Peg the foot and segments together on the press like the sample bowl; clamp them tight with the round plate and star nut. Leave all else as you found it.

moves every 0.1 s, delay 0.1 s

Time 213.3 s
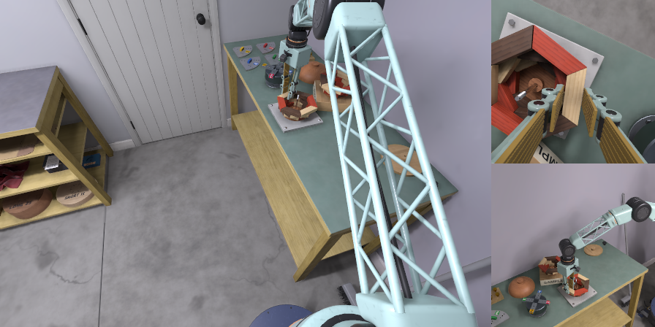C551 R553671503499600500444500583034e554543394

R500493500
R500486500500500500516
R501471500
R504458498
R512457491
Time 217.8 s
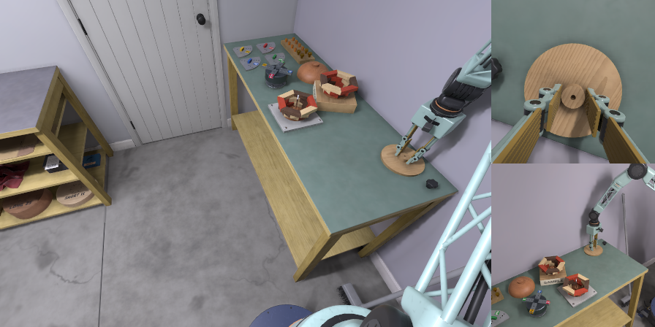C551 R672685412500600500447500585036e631507353

hold
hold
R500499500
R500496500
R500491500
R500483500
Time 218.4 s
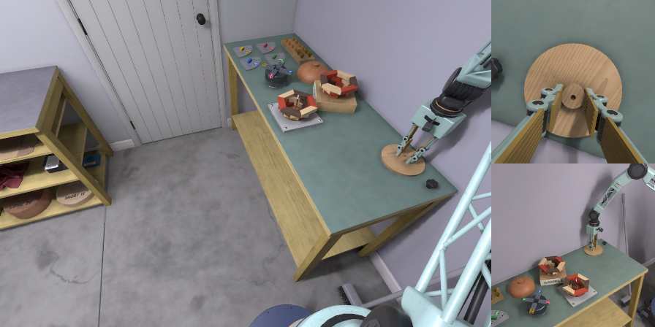C551 R672684412500600500447500585035e631506352

R499475501
R495471504
R488471508499499500500
R477472516499497500500
R465470525499496500500
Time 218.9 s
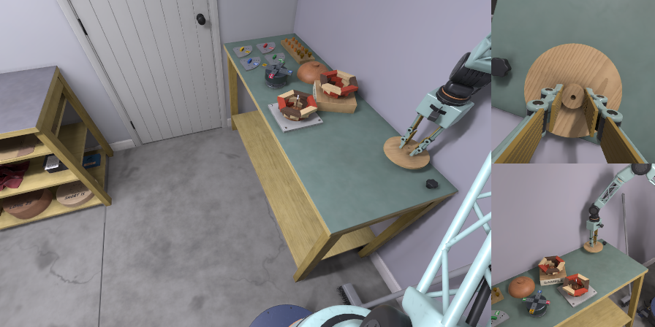C551 R669672414500600500446500584035e626498349

R456471531500496500500
R452472533500495500500
R451473534500495501500
R450474536500495501500
R450481535500495501500
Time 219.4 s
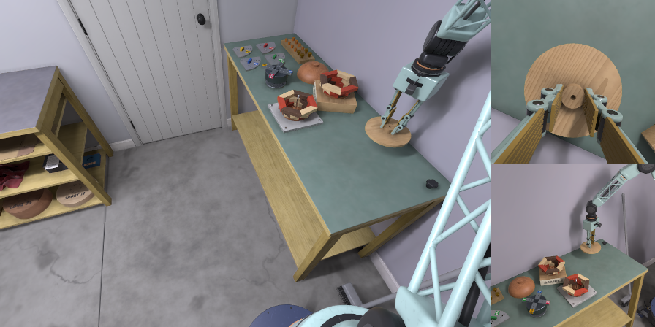C551 R645656430501600499439501580035e607491353

R450489535501495501500
R451496535501495502500
R450499535501495502500
R451501535501495501500
R451501535502495501500
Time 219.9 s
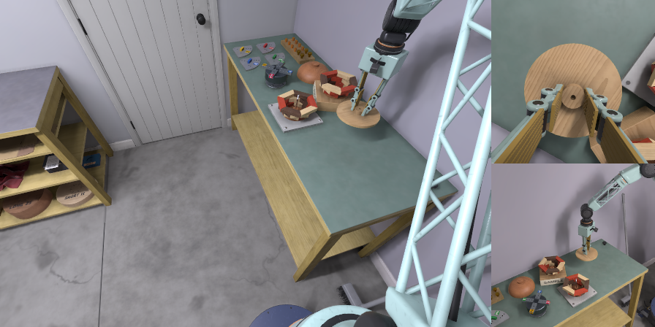C551 R615650452501600498431502573035e587495364

R450500535502496501500
R450500535502496501500
R450500535501495501500
R450501535501495501500
R451500534501495501500
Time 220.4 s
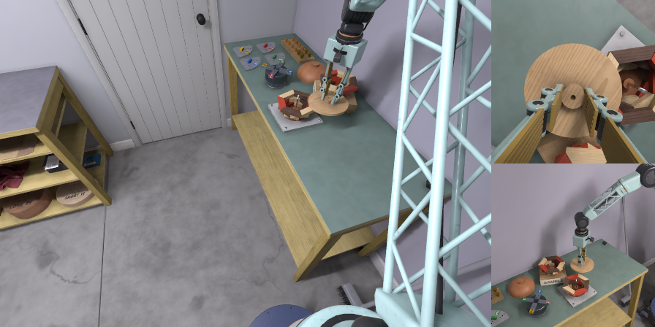C551 R590650469501600499426502567035e574502372

R453501534502495501500
R459501529502496501500
R467500524502497501500
R480499515502498501500
R491500507
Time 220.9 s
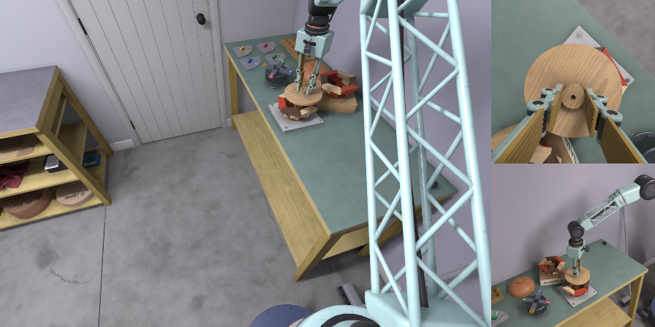C551 R566651486501600498421502561035e560514381

R498500502
R500500501
hold
hold
hold
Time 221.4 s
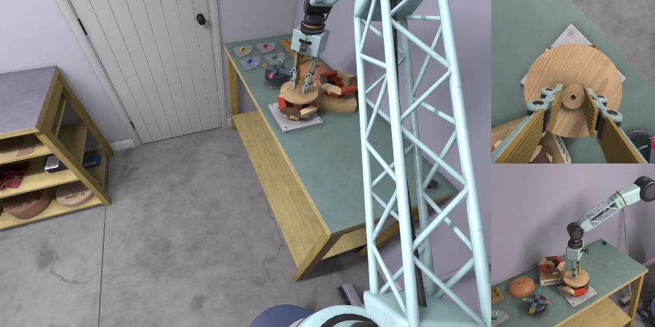C551 R563651488500600500420500560035e559515381

R500501500
R500504500
R500507500
R500510500
R501512500
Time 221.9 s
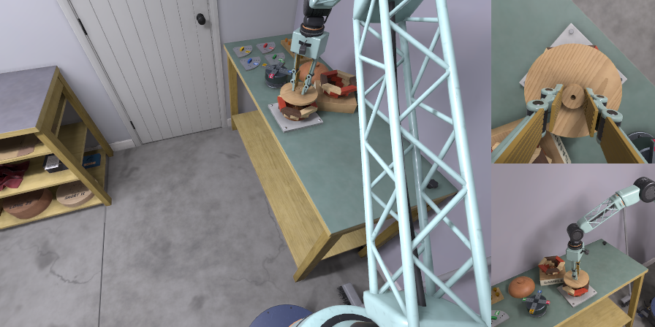C551 R563653488500600500420500560035e559516382

R500513499
R500512500
R500510500
R500509500
R500505500
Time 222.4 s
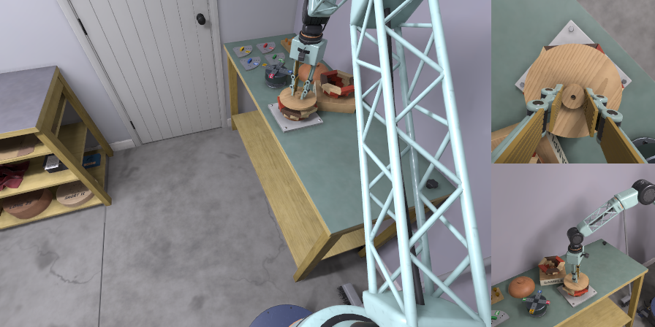C551 R563660488500600500420500560035e559519384

R500502500
hold
hold
hold
R500502500
R500506500
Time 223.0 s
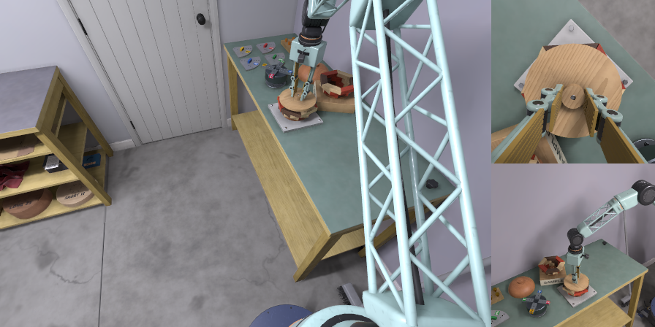C551 R563661488500600500420500560035e559520384

R500508500
R500507500
R500506500
R500509500
R500512500
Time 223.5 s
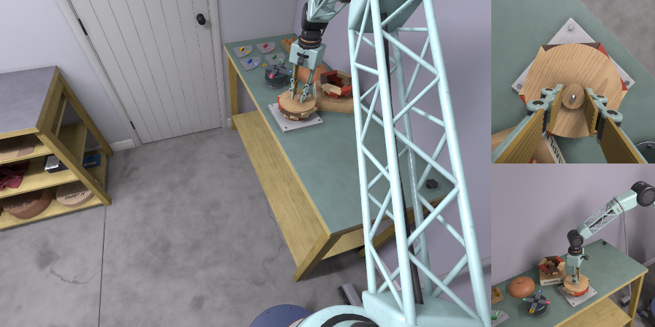C551 R563664488500600500420500560035e559522386

R500514499
R500515499
R500515499
hold
hold
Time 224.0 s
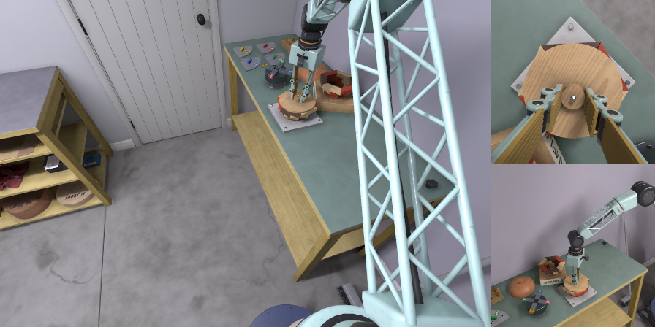C551 R563665488500600500420500560036e559522386

R500505499
R500499499499500500514
R500498499
R500498500
R500498500
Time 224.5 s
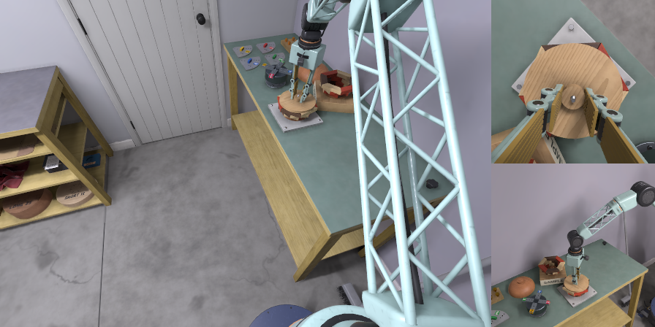C551 R563664488500600499420500560036e559522385

hold
hold
R500499500
R500493500
R500486500
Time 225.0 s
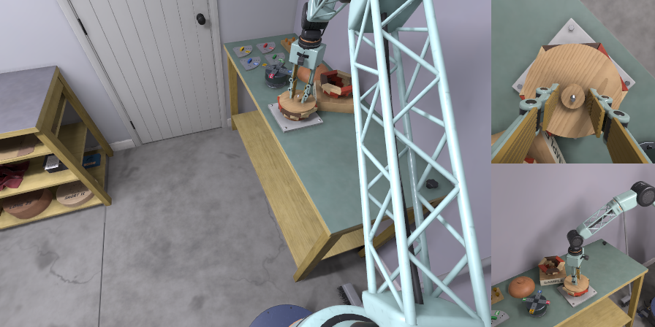C551 R563663488500600499420501560050e559521385

R501477499
R503473497500501500500
R511481490500503500500
R521492482500506500500
R532499472500511501500
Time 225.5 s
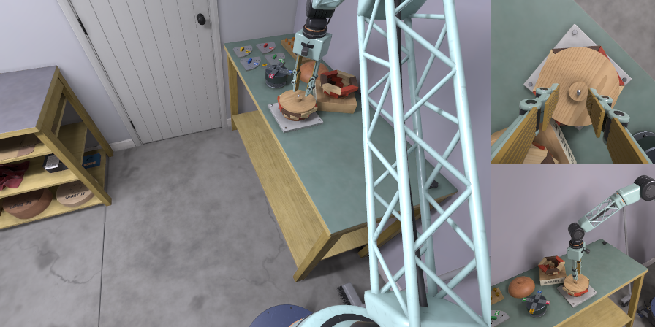C551 R567653485500600500422500563050e560514381

R539499465500513501500
R543498461499514500500
R544500461498515500500
R545500460498515500500
R545499460499515499500
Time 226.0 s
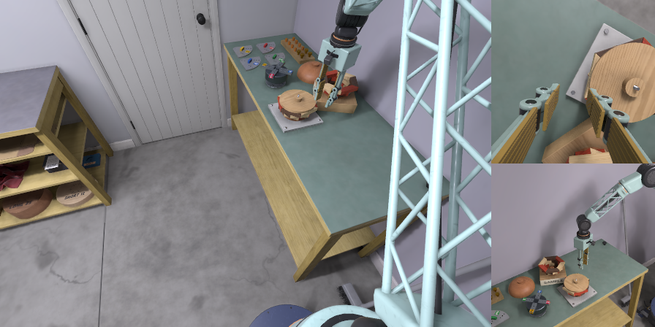C551 R592653462499600501444499583050e576498368

R544499460499515499500
R545499459498515499500
R545500460498515499500
R545500460498515499500
R545500460498514500500
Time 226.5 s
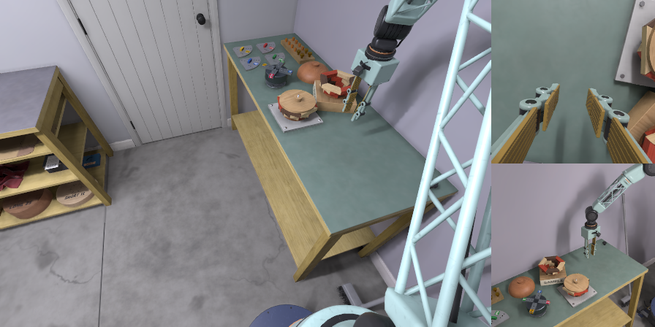C551 R614653442500600502468498595050e588489359

R545500460498514500500
R546500460498515499500
R545500460498515499500
R544501460498515499500
R545503460499515499500
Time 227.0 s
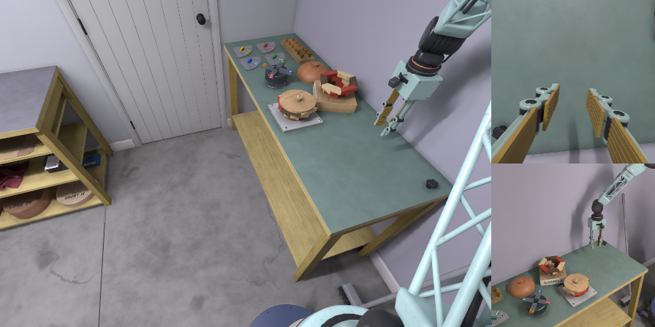C551 R639653420499600501496499600050e603483347

R545511460499515499500
R545518460498515499500
R545525461498515499500
R544528460499514499500
R544530460499514498500
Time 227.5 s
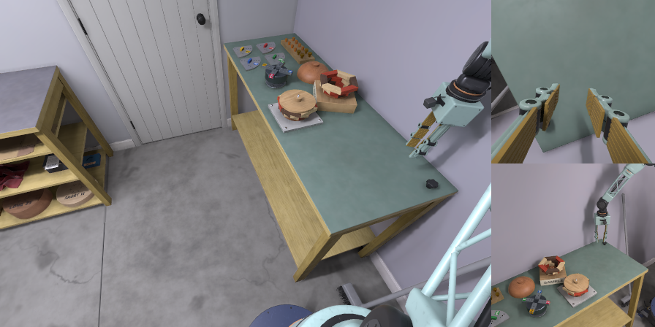C551 R664662397498600501525500597050e621484338

R543529462499514498500
R537528467499513498500
R530525473499510499500
R519518483499506499500
R510510492499503498500
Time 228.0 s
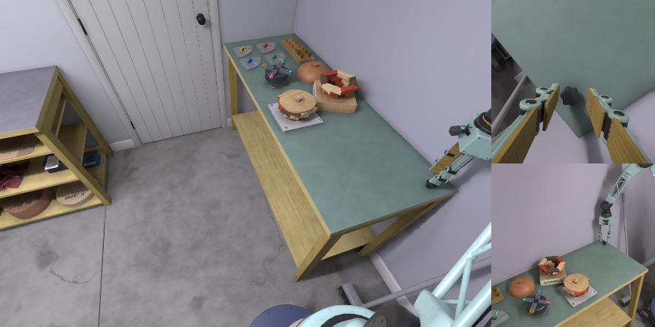C551 R684676379498600501546500589050e640492332

R503504498
hold
hold
hold
R499501500
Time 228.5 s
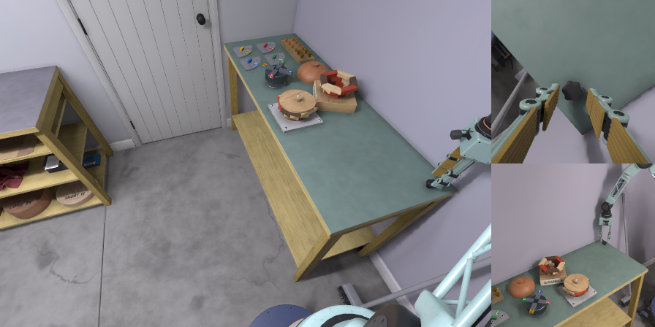C551 R685678378500600500547500588050e642494332

R498503500500501500500
R499507500
R500512500
R500514500
R500512500
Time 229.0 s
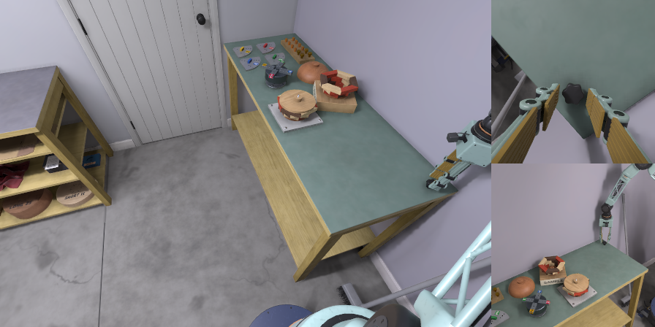C551 R685683378500600500548500588050e643497334

R500508500
R500505500500500500460
R500502500500500500460
R500500500500500500460
R500499500500500500460
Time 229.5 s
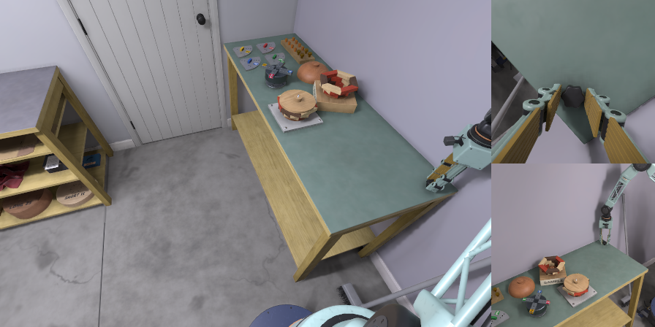C551 R685685378500600500548500588040e644499335

R500499500500500500490
R500500500500500500490
R500500500500500500490
R500497500
R500491500
R500483500
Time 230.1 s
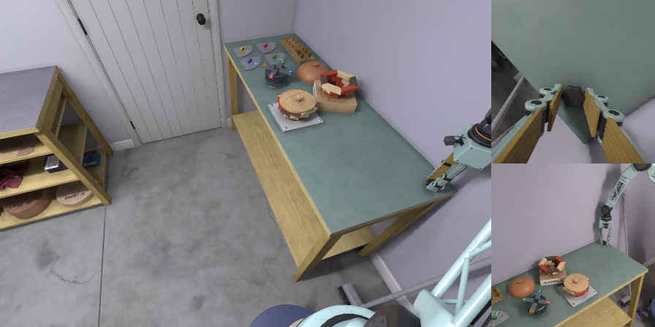C551 R685684378500600500548500588039e643497334

R499476501
R495472504499498500500
R490472509499496500500
R481472519499492500500
R470471527500488500500
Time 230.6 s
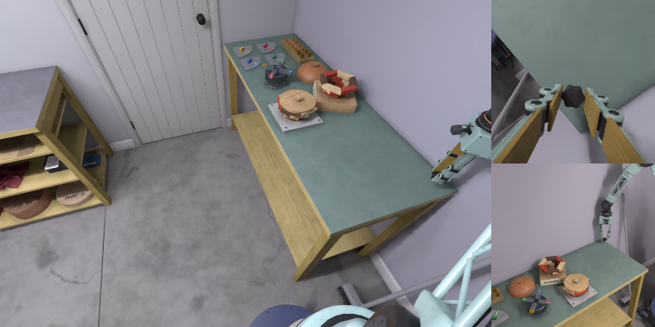C551 R683672380501600500546500589039e638490331

R462472534500484500500
R458473537500482501500
R458473539500482501500
R457474538500483502500
R457481539500483502500
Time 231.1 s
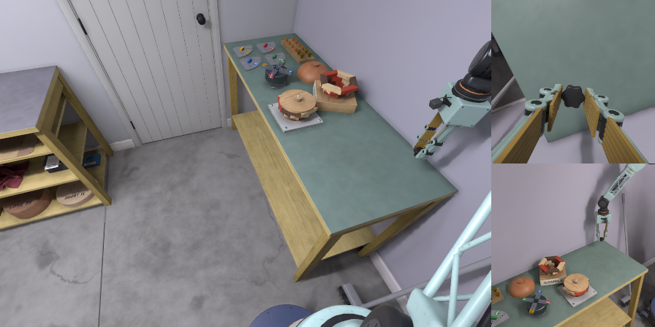C551 R662656398502600499517500598039e619481336

R457490539501482502500
R457497540501482502500
R457499539501482501500
R457501539501482501500
R457502538501482502500
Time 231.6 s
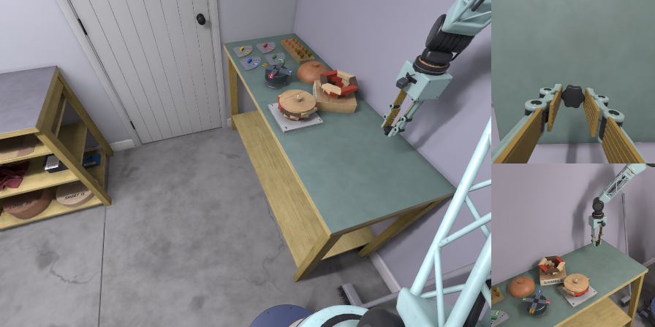C551 R639650420501600499483502599039e603482346

R457501539501482502500
R457501539502482501500
R457501539502482501500
R457501539501482501500
R458501539501483501500
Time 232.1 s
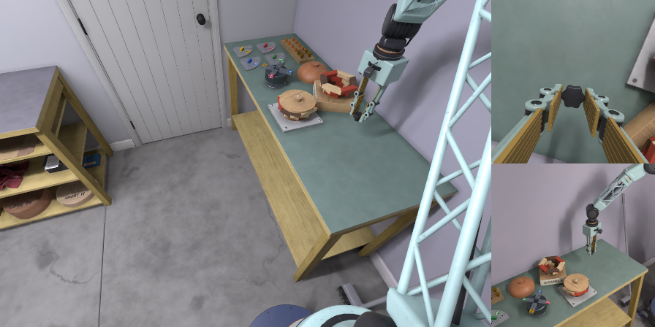C551 R615650441501600499450502587039e589488358

R457501539501483501500
R458501539502482501500
R458501539502482501500
R458501538502482501500
R457502539502482501500
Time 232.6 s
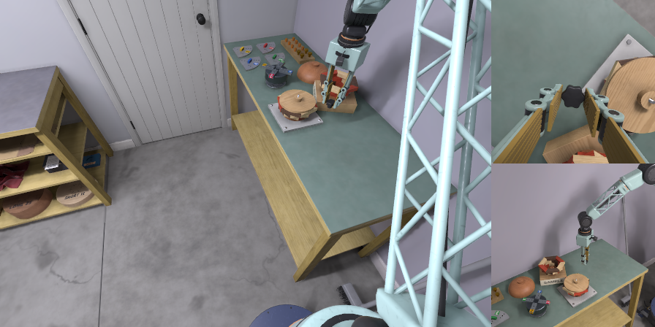C551 R591650463501600498424502565039e574498369

R458502539501483501500
R459501538501483501500
R464501533502485501500
R472501526502488501500
R483501517502493502500
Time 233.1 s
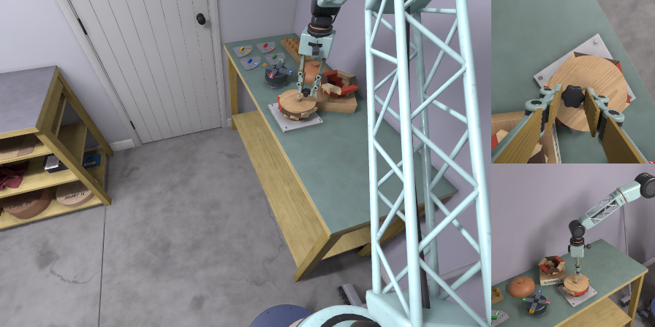C551 R568651483501600498407502537039e561512380

R493501508502497501500
R499500502
R500500500501500501500
hold
hold
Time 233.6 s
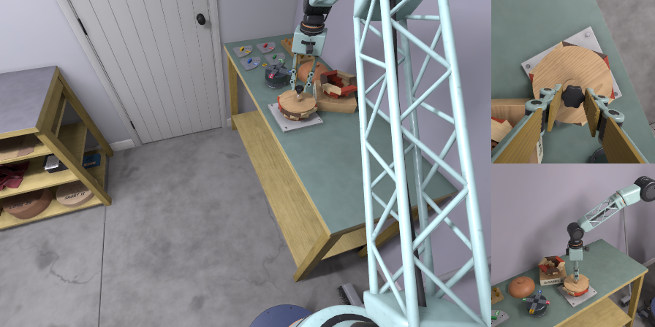C551 R563651488500600500404500530039e559515381

R500500500
hold
hold
R500502500
R501503500
R501504500
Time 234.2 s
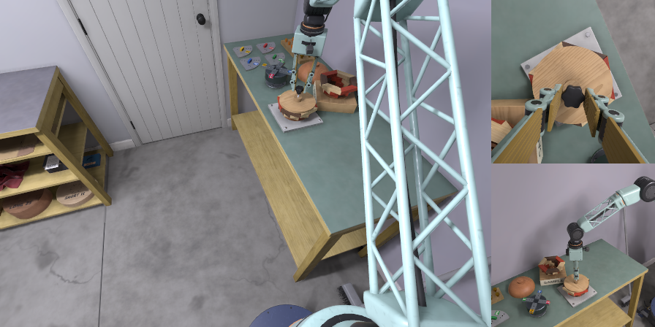C551 R563652488500600500405500530039e559515382

R501504500
R500505500
R500505500
R500504500
R500504500
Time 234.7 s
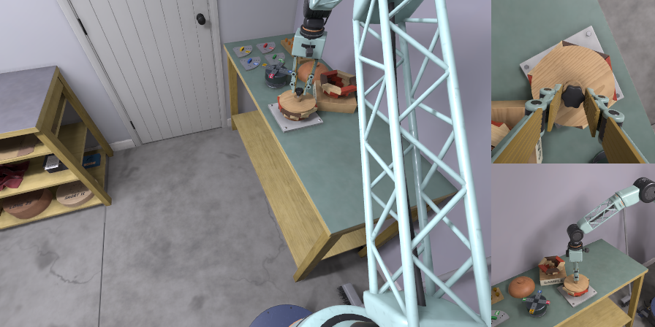C551 R563654488500600500405500530039e559517382

R500505500
R500504500
R500503500
hold
hold
R500502500500506500500
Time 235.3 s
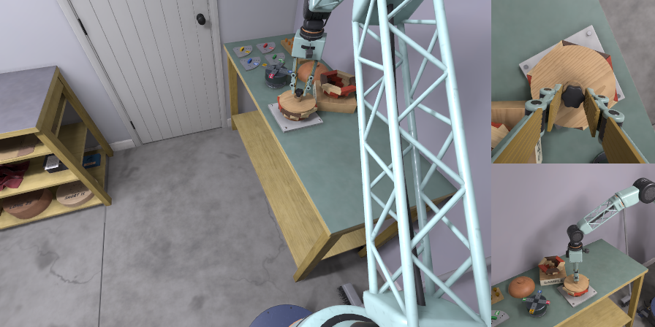C551 R563655488500600500405500530039e559517383

R500502500500514500500
R500502500500525500500
R499502500500535500500
R499502500500539500500
R500502500500539500500
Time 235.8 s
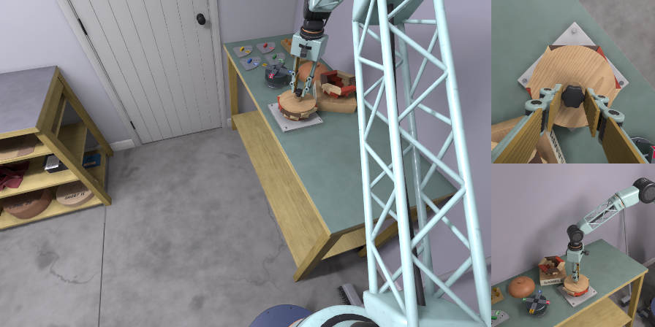C551 R563655488500600500426500568039e559517383

R500502500500539500500
R500502500500540500500
R499502500500540500500
R499502500500541500500
R500502500500541500500
